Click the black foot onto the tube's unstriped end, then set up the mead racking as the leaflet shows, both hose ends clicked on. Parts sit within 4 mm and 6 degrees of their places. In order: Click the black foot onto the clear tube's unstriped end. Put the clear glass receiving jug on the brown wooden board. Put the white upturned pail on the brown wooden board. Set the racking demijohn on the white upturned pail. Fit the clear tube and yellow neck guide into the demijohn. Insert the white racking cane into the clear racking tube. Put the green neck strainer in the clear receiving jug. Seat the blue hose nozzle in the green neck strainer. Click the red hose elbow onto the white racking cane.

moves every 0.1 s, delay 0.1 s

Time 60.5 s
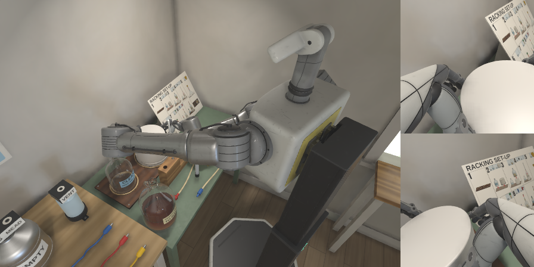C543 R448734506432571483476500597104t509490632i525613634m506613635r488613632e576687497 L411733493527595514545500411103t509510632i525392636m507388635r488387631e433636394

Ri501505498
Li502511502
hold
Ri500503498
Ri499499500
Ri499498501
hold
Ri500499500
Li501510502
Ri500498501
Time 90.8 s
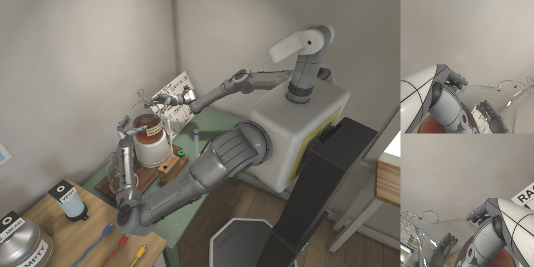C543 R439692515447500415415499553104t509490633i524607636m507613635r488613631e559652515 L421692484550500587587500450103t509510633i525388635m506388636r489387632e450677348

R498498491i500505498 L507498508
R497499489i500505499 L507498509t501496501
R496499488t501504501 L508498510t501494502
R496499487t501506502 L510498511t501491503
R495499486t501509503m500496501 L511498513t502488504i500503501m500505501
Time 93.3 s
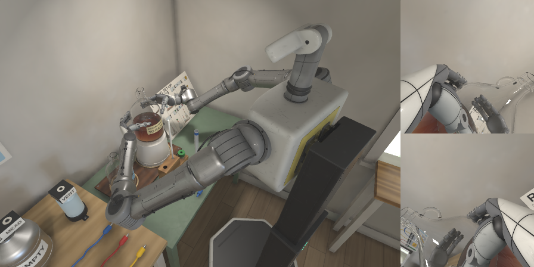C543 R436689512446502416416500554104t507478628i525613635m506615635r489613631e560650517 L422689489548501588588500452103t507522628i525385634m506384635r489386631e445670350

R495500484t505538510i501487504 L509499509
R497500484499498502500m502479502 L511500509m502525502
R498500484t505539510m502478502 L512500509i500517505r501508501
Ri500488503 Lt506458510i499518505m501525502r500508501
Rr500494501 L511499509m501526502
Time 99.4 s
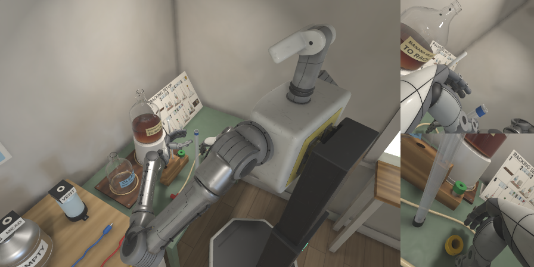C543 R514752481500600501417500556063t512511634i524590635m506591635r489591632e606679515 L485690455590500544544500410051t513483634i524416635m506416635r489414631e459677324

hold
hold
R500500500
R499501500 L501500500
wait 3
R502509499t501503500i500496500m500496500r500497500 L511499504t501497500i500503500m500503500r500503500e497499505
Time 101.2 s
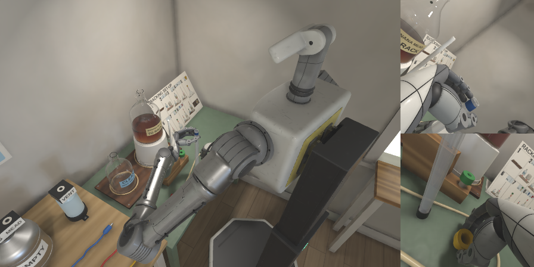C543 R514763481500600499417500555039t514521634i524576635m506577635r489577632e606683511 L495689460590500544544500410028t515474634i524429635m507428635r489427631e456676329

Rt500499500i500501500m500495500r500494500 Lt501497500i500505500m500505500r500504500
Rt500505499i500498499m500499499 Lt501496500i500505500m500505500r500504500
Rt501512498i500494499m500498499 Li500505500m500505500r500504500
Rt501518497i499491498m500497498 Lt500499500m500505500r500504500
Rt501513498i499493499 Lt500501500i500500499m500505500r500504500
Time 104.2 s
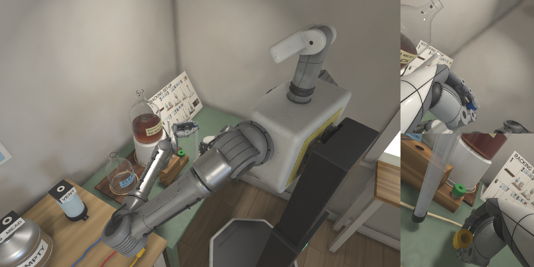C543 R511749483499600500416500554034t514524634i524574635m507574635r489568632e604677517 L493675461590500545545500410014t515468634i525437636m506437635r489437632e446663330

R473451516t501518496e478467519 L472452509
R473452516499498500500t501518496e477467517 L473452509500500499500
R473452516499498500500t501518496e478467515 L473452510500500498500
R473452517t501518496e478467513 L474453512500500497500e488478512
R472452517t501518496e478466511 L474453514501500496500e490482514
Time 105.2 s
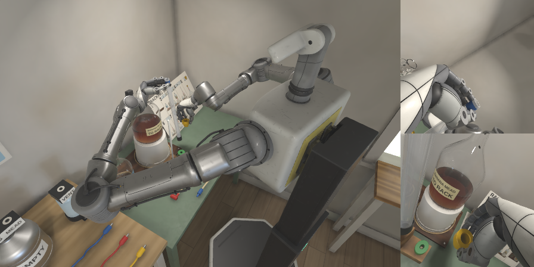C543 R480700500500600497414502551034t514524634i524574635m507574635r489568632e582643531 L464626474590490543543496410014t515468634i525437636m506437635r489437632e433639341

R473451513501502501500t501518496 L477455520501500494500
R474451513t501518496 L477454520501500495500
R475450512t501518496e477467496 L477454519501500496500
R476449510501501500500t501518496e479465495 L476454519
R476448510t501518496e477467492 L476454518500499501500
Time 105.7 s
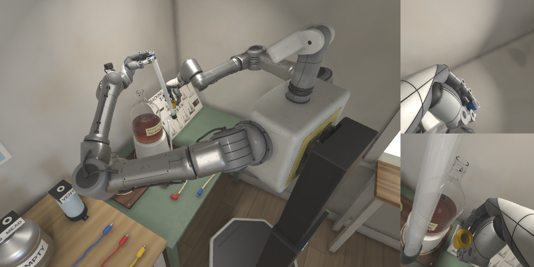C543 R465675507500600497415501553034t514524634i524574635m507574635r489568632e570626530 L450602484589480541541493409014t515468634i525437636m506437635r489437632e429634355

R477449510502501500500t501518496e478469490 L476453518500498504500e498484518
R477449510502501501500t501518496e478469490 L476452517499498507500e496466533
R479450509501501501500t501518496 L475452517499499509500e498462535
R483457507501501500500t501518496 L475451517499498511500e501461538
R489470505501501500500t501518496 L477459516498498512500e505466536
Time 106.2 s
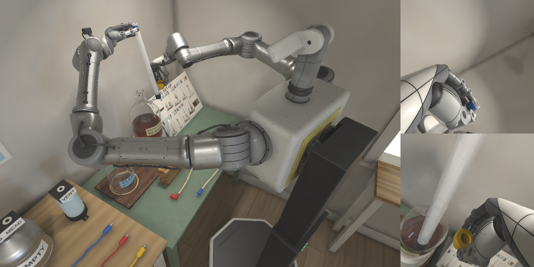C543 R452648513500600499416501554034t514524634i524574635m507574635r489568632e559609525 L435578494590488542542496409014t515468634i525437636m506437635r489437632e427618371

R495483503t501518496 L485481510499498509500
Rt500518496 L494504505
Rt500518496 L499511502500499502500
Rt500518496 L501504500500499501500
Rt500518496
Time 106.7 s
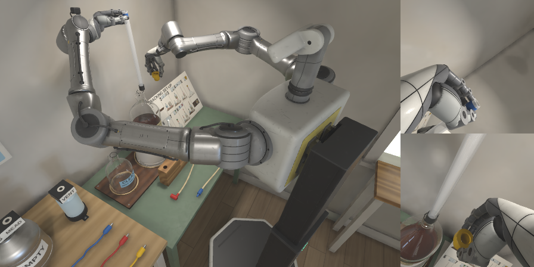C543 R448640514500600499417500555034t514524634i524574635m507574635r489568632e556604523 L428571499590500544544500410014t515468634i525437636m506437635r489437632e428610380

Rt500518496
Rt500518496
Rt500518496
R502499500t500518496
R502499500t500518496 L503498500
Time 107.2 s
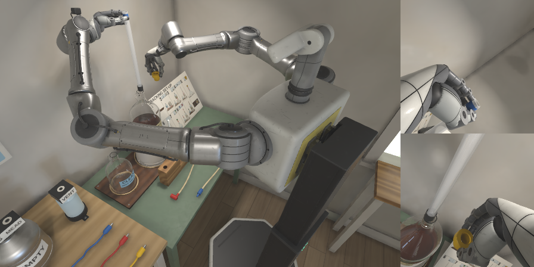C543 R448640514500600500417500555034t514524634i524574635m507574635r489568632e556604523 L428571499589500545545500411014t515468634i525437636m506437635r489437632e428610380

Rt500518496
Rt500518496
Rt500518496 L503499499
Rt500518496
Rt500518496
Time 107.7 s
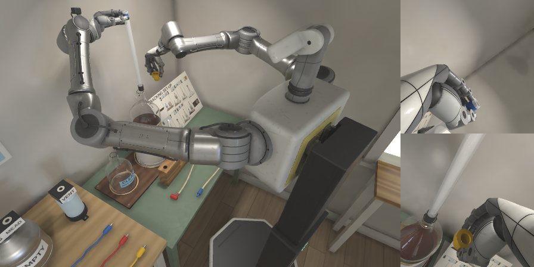C543 R448640514500600500417500555034t514524634i524574635m507574635r489568632e556604523 L428571499590500545545500410014t515468634i525437636m506437635r489437632e428610380

Rt500518496
Rt500518496i499488497
Rt500518496
Rt500518496
Rt500518496 L501501500
Rt500518496 L500503501501500501500
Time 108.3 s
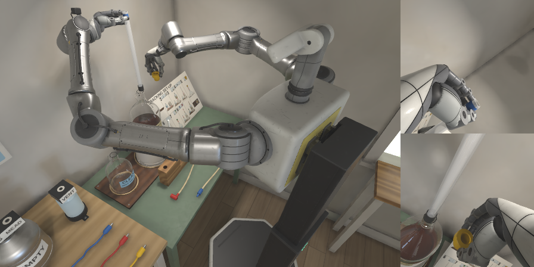C543 R448640514500600500417500555034t514524634i525574635m507574635r489568632e556604523 L428571499589500545545500411014t515468634i525437636m506437635r489437632e428610380

Rt500518496 L500503501
Rt500518496
Rt500518496 L502499500500500501500
Rt500518496
Rt500518496
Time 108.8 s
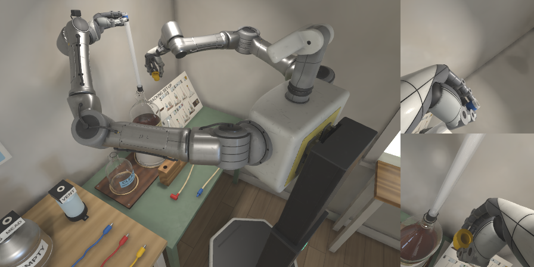C543 R448640514500600500417500555034t514524634i525574635m507574635r489568632e556604523 L427573499590501545545502410014t515468634i525437636m506437635r489437632e428611381

Rt500518496
Rt500518496
Rt500518496
Rt500518496
Rt500518496
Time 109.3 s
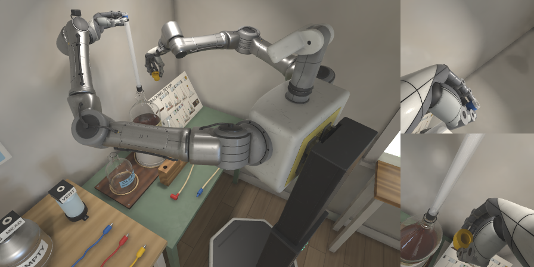C543 R448640514500600500417500555034t514524634i525574635m507574635r489568632e556604523 L427573499590501545545502410014t515468634i525437636m506437635r489437632e428611381

Rt500518496
Rt500518496 L503500499
Rt500518496 L504502499
Rt500518496 L503503499
Rt500518496 L503504499
Rt500518496 L503504500
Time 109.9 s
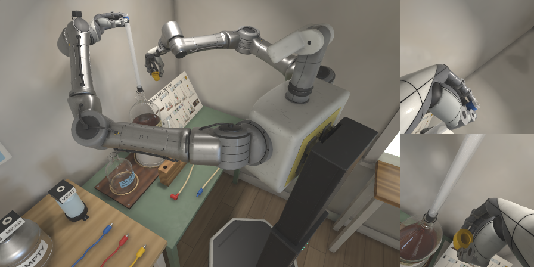C543 R448640514500600500417500555034t514524634i525574635m507574635r489568632e556604523 L427574499589501545545502411014t515468634i525437636m506437635r489437632e428612380

Rt500518496
Rt500518496
Rt500518496
Rt500518496
Rt500518496 L502502499
Rt500518496 L502508499
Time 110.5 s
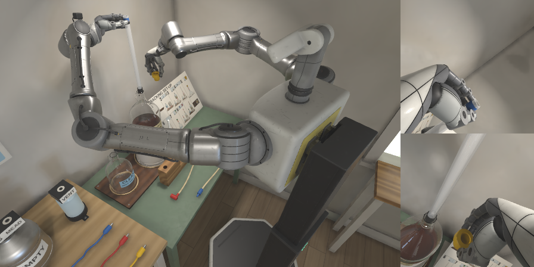C543 R448640514500600500417500555034t514524634i525574635m507574635r489568632e556604523 L427575499590501545545502410014t515468634i525437636m506437635r489437632e427613380

Rt500518496 L502513500
R502499500t500518496 L501519501
Rt500518496 L500522501
Rt500518496 L500522501
Rt500518496 L500523501500500499500r500499501e501513500
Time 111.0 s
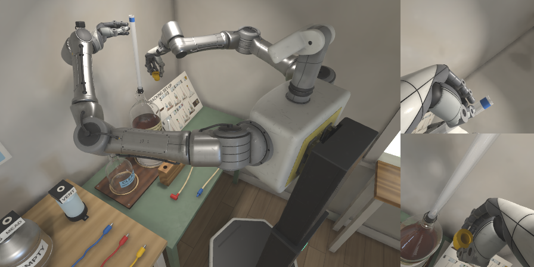C543 R448640514500600500417500555034t514524634i525574635m507574635r489568632e556604523 L427583499590501545545502410000t518456631i524444634m506441634r489439631e427617379

Rt500518496 L502526500r500498500e501514500
Rt500518496 L503533498
Rt500518496 L503538499r500499499
Rt500518496 L502541500
Rt500518496 L501543501r500499500
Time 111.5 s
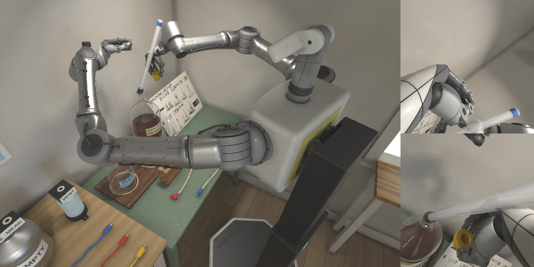C543 R448640514500600500417500555034t514524634i525574635m507574635r489568632e556604523 L427600499589500545545502411000t518454630i524444634m506442633r489438631e428626376

Rt500518496 L501543500
Rt500518496 L502542500e505523503
Rt500518496 L503539499e505520503
Rt500518496 L502535499
Rt500518496 L502526500
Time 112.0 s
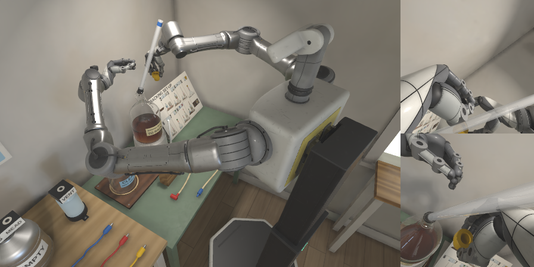C543 R448640514500600500417500555034t514524634i525574635m507574635r489568632e556604523 L427623499590500545545502410000t518454630i524444634m506442633r489437631e430639375

Rt500518496 L502512500
Rt500518496
Rt500518496
Rt500518496
Rt500518496
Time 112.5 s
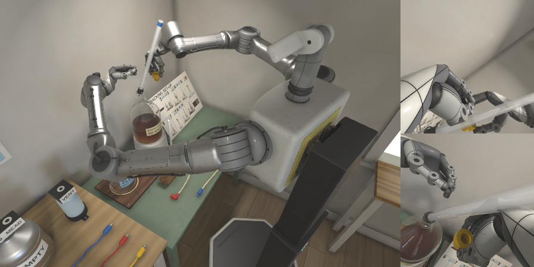C543 R448640514500600500417500555034t514524634i525574635m507574635r489568632e556604523 L427628499590500545545501410000t518454630i524444634m506442633r489437631e431643375

Rt500518496
Rt499518496
Rt499518496
Rt499518496 L502498500
Rt499518496
Rt499518496
Rt499518496 L501498499t498509504i500492501m501494502r500498500
Rt499518496 L500493498499502501500t498513504i501488501m501490502r500494500
Rt499518496 L499485498498503503500t497515503i501486501m500488502r500491500
Rt499518496 L506474503497505505500t498513501i500488501m500488501r500490500
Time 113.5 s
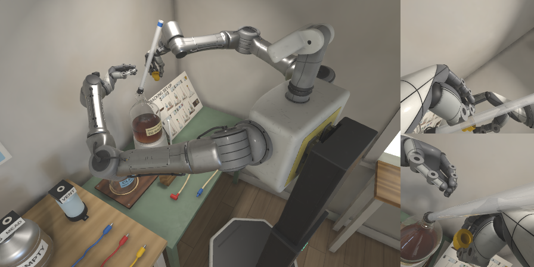C543 R448640514500600500417500555034t514524634i525574635m507574635r489568632e556604523 L426627499590501543543501410008t517461634i525437635m507436635r489435631e431642376

Rt499518496 L515464507496507507500t498511500i500489500m500489500r500489500
Rt499518496 L521459510495508509500t499509500i500492500m500492500r500492500
Rt499518496 L522458510495508509500i500495500m500495500e498461524
Rt499518496 L522458510495508509500
Rt499518496 L521458509495508509500
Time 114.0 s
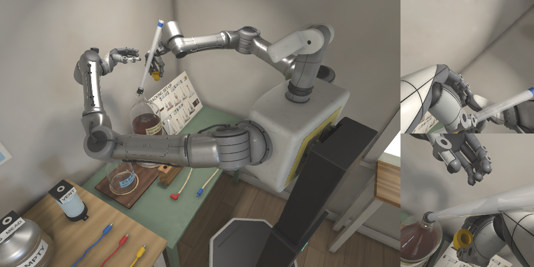C543 R448640514500600500417500555034t514524634i525574635m507574635r489568632e556604523 L433610502594515532532499405040t514478634i525421635m506421635r489420631e429627384

Rt499518496 L521458509495508509500
Rt499518496 L522459510495508509500
Rt499518496 L523459511495508509500
Rt499518496 L522459510496508509500
Rt499518496 L520465508496506508500
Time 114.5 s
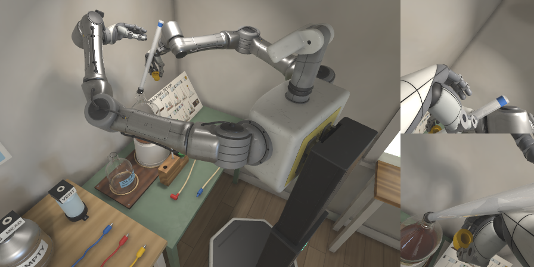C543 R448640514500600500417500555034t514524634i525574635m507574635r489568632e556604523 L443589507594532515518494402041t514478634i525421635m506420635r489420631e432607399

Rt499518496 L517472506497505506500
Rt499518496 L510484502
Rt499518496 L505494500500501501500
Rt499518496
Rt499518496 L501499499
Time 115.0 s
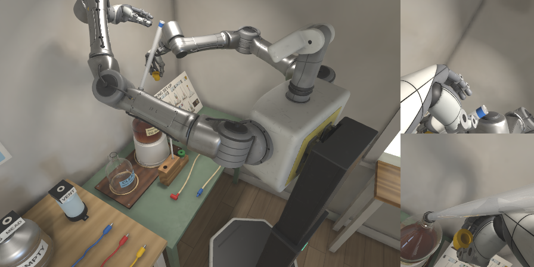C543 R448640514500600500417500555034t514524634i525574635m507574635r489568632e556604523 L449578510591540507511491401041t514478634i525421635m506420636r489420631e438596408

Rt499518496m500495499
Rt499518496 Lt501497500i500501500m500502500r500501500
Rt499518496 L506501500499503500500t500496500m500501500r500503500
Rt499518496 L510503501497506500500t501491498i500504499m500502499
Rt499518496 L516505503496510500500t500499500i500502500m500502500
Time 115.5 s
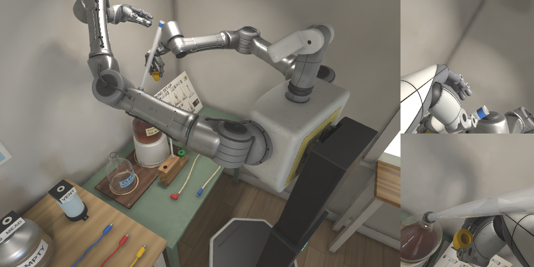C543 R448640514500600500417500555034t514524634i525574635m507574636r489568632e556604523 L449578510592540505510490401038t514476634i525421635m506421635r489421631e438595409

Rt499518496 L519507504495513499500t500495499i500503500m500502500
Rt499518496m500494498 L520507503495513499500t499503501i500499501m500500501
Rt499518496 L518505501495511499500i500500501m500501500
Rt499518496 L514504499496508500500i500499500
Rt499518496 L512503497497507500500i500501500
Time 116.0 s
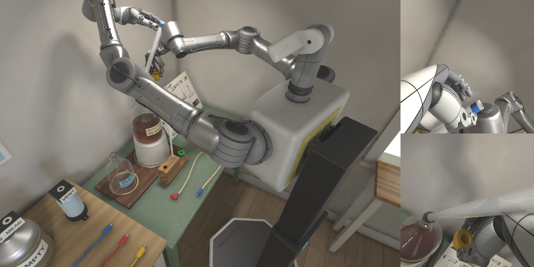C543 R448640515500600500417500555034t514524634i525574635m507574636r489568632e556604523 L457582511591537483489482402034t515474634i525423636m506423636r489423631e447592421

Rt499518496 L509502497
Rt499518496
Rt499518496
Rt499518496
Rt499518496
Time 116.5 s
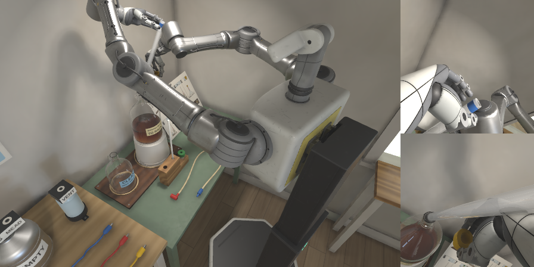C543 R448640514500600500417500555034t514524634i525574635m507574636r489568632e556604523 L459583510590537476483479404034t514475634i525424636m506424635r489423631e450590425

Rt499518496
Rt499518496 Lt501496500i500505500m500503500r500503500
Rt499518496 Lt501494500i500507500m500505500r500505500
Rt499518496 Li500507500m500505500
Rt499518496 Lt501495500i500507500m500505500r500505500
Rt499518496 Lt501496500i500507500m500505500r500505500
Rt499518496 Lt501495500i500507499m500505500r500505500
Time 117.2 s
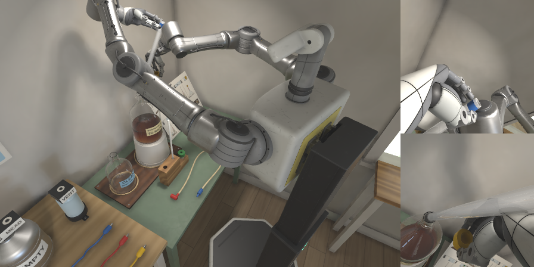C543 R448640514500600500417500555034t514524634i525574635m507574636r489568632e556604523 L459583510590537476483479404021t515469634i525432636m506430635r489428631e450590425

Rt499518496 Lt500501500m500505500r500505500
Rt499518496 Li500502499m500505500r500505500
Rt499518496 Lm500505500r500505500
Rt499518496 Lt501497499i499502499m500500499r500505500
Rt499518496 Lt501488498i499506499m500501499r500506500
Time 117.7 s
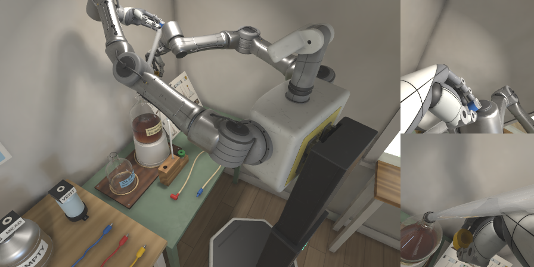C543 R448640514500600500417500555034t514524634i525574635m507574636r489568632e556604523 L459583510590537477483479404017t515470635i525436636m506437636r489437631e450590425

Rt499518496 Lt502481495i498509497m500503498r500502499
Rt499518496 Lt502476492i498512495m500506497r500504498
Rt499518496 Lt502477492i498512495r500505498
Rt499518496 Lt502477493i499513496m500506498r500504498
Rt499518496 Lt502478493
Rt499518496 Lt502478493
Rt499518496 Lt502478493i497513495
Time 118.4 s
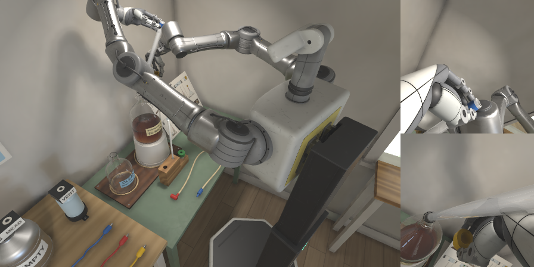C543 R448640514500600500417500555034t514524634i525574635m507574636r489568632e556604523 L459583510590537477483480404013t516467634i526438636m507437635r489438631e450590425

Rt499518496 Lt502478493r500502499
Rt499518496 Lt502478493
Rt499518496 Lt502478493
Rt499518496 Lt502478493
Rt499518496 Lt502478493
Rt499518496 Lt502478493
Rt499518496 Lt502478493
Rt499518496 Lt501478493
Rt499518496 Lt501478493
Rt499518496 Lt504478493i499509497r499502501
Rt499518496 Lr499504500
Rt499518496 Lm499506497r499504500
Rt499518496 Lr500506499
Rt499518496
Rt499518496 Lr501507497
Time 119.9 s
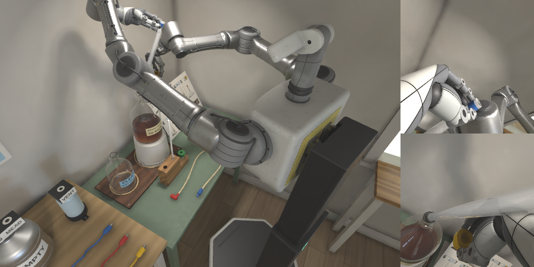C543 R448640514500600500417500555034t514524634i525574635m507574636r489568632e556604523 L459583510590537477483480404013t516466634i525437636m506437635r488439633e450590425

Rt499518496
Rt499518496
Rt499518496
Rt499518496
Rt499518496
Rt499518496
Rt499518496
Rt499518496 L501499497500499499500
Rt499518496 L496497496502497498500
Rt499518496 L492496495503495498500
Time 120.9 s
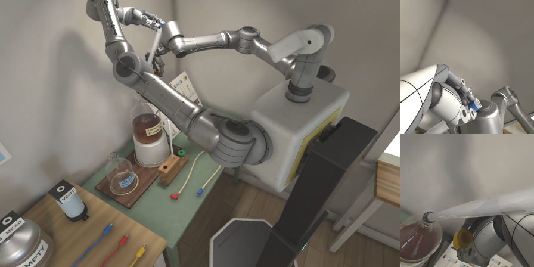C543 R448640514500600500417500555034t514524634i525574635m507574636r489568632e556604523 L459583510590536477484480403013t516466634i525437636m506437635r489439632e450590425

Rt499518496 L491496494503495497500e494502491
Rt499518496 L490495493503494496500
Rt499518496 L488494492504491495500
Rt499518496 L485494490505489495500
Rt499518496 L483494489506489494500
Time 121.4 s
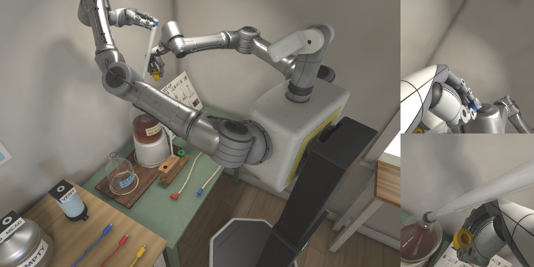C543 R448640514500600500417500555034t514524634i525574635m507574636r489568632e556604523 L452580509595531491495488401013t516466634i525437636m506437635r489439632e443594417

Rt499518496 L482494489505489493500
Rt499518496 L483495490504489493500
Rt499518496 L483495491504489494500
Rt499518496 L484496491505489494500
Rt499518496 L484497491504489493500
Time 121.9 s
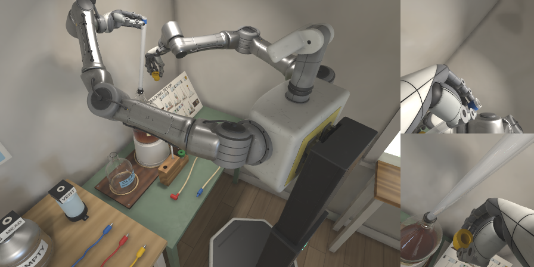C543 R448640514500600500417500555034t514524634i525574635m507574636r489568632e556604523 L441577505597521513514497401013t516466634i525437636m506437635r489439632e434603402

Rt499518496 L483498491504488493500e491512478
Rt499518496 L483497491503488493500e493511478
Rt499518496 L483498491503489493500e495510479
Rt499518496 L484499491503489493500
Rt499518496 L484500492502489493500
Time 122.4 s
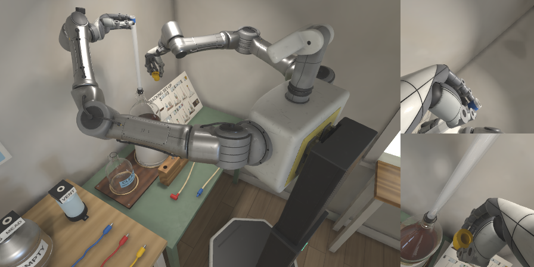C543 R448640514500600500417500555034t514524634i525574635m507574636r489568632e556604523 L431576501594507534534501406013t516466634i525437636m506437635r489439632e429609388

Rt499518496 L488500493502491494500
Rt499518496 L495500496501495496500
Rt499518496
Rt499518496
Rt499518496i499489497
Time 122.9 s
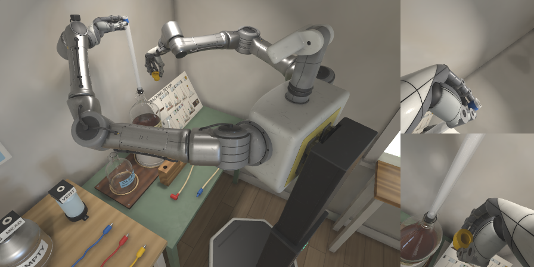C543 R448640514500600500417500555034t514524634i525574635m507574636r489568632e556604523 L426576499590500544544500410013t516466634i525437636m506437635r489439632e428612380

Rt499518496
Rt499518496
Rt499518496 L502503499
Rt499518496 L502508499
Rt499518496 L502512499500500500500
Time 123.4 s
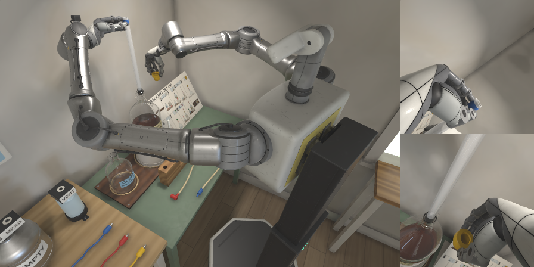C543 R448640514500600500417500555034t514524634i525574635m507574636r489568632e556604523 L426578499590500544544500410013t516466634i525437636m506437635r489439632e427613380

Rt499518496 L502513499
Rt499518496 L502514499
Rt499518496 L502513500
Rt499518496 L503508500
Rt499518496 L503503500
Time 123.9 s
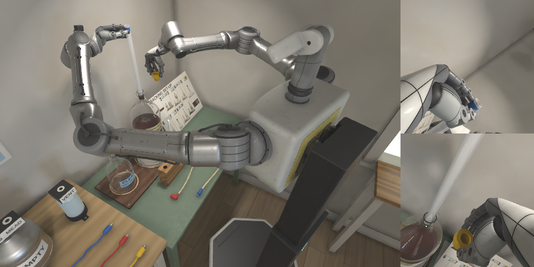C543 R448640514500600500417500555034t514524634i525574635m507574636r489568632e556604523 L426585499590500544544500410013t516466634i525437636m506437635r489439632e427618379

Rt499518496
Rt499518496
Rt499518496 L502499499
Rt499518496 L502504499
Rt499518496 L502511499
Rt499518496 L502520500
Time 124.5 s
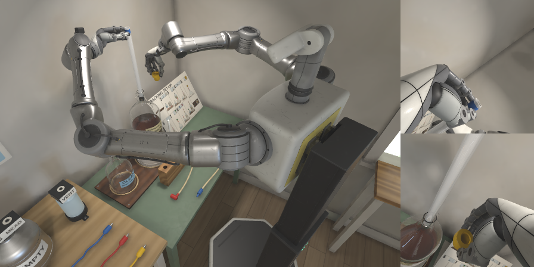C543 R448640514500600500417500555034t514524634i525574635m507574636r489568632e556604523 L426587499590500544544500410013t516466634i525437636m506437635r489439632e427619378

Rt499518496 L501529500e502517501
Rt500518496 L501535500e503521500
Rt500518496 L502538499e503522500
Rt500518496 L503540499e504525500
Rt500518496 L502540500e505524501
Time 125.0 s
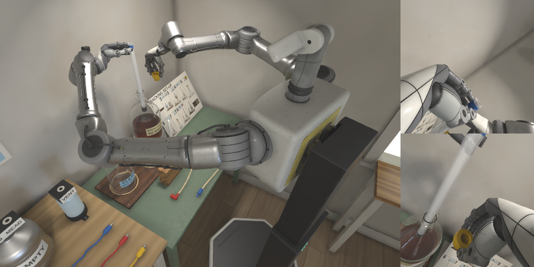C543 R448640514500600500417500555034t514524634i525574635m507574636r489568632e556604523 L426605499590500544544500410013t516466634i525437636m506437635r489440632e428628376

Rt500518496 L502540500e505523504
Rt500518496 L502539500e506523504
Rt500518496 L502535500i499508497e507523505
Rt500518496 L502529499500500500500e506519505
Rt500518496 L502517499e504511505
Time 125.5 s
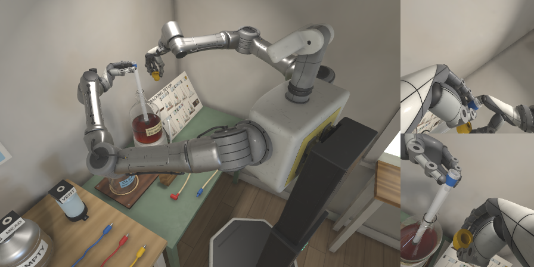C543 R448640514500600500417500555034t514524634i525574635m507574636r489568632e556604523 L425625499590500544544500410013t516466634i525437636m506437635r489440632e430640376

Rt500518496 L502505500e502503505
Rt500518496 L503499500e500498505
Rt500518496
Rt500518496
Rt500518496
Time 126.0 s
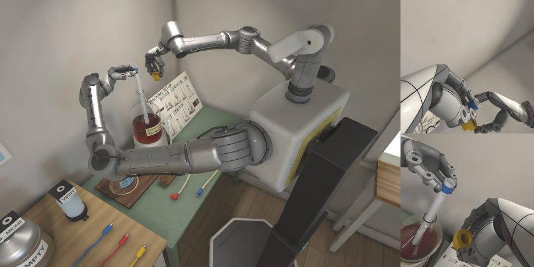C543 R448640514500600500417500555034t514524634i525574635m507574636r489568632e556604523 L426628499590499544544500410013t516466634i525436636m506437635r489440632e431642376

Rt500518496 L501500500
Rt500518496 L502507500
Rt500518496 L503515499501500500500
Rt500518496 L503522499
Rt500518496 L502523500
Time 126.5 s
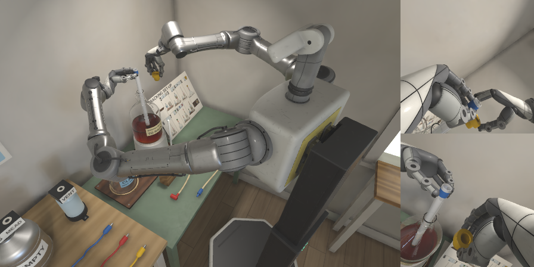C543 R448640514500600500417500555034t514524634i525574635m507574636r489568632e556604523 L426633499590499544544501410013t516466634i525436636m506437635r489440632e432644376

Rt500518496 L502522500
Rt500518496 L502519500
Rt500518496 L502514499500500501500
Rt500518496 L502509499
Rt500518496
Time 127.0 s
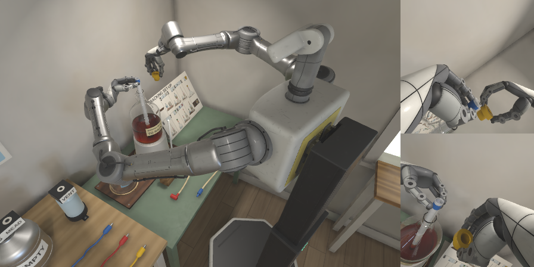C543 R448640514500600500417500555034t514524634i525574635m507574636r489568632e556604523 L426644499590499544544501410013t516466634i525436636m506437635r489440631e434651377

Rt500518496 L502501500
Rt500518496 L502501500
Rt500518496
Rt500518496 L502501500500500500500t503483495i499507498m500505498r500504498
Rt500518496 Lt501493498i500503499m500502499r500502499
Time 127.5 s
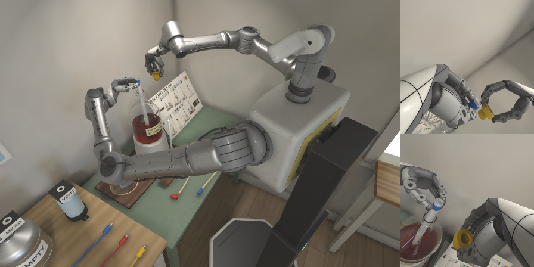C543 R448640514500600500417500555034t514524634i525574635m507574636r489568632e556604523 L426644499590499544544502410013t516466634i525436636m506437635r489440631e435652377

Rt500518496 Lt500501500i500499500m500499500r500499500
Rt500518496
Rt500518496 Lt500501500m500499500r500499500
Rt500518496 Lt500501500i500499500m500499500r500499500
Rt500518496 Lt500503500i500497500m500497500r500497500
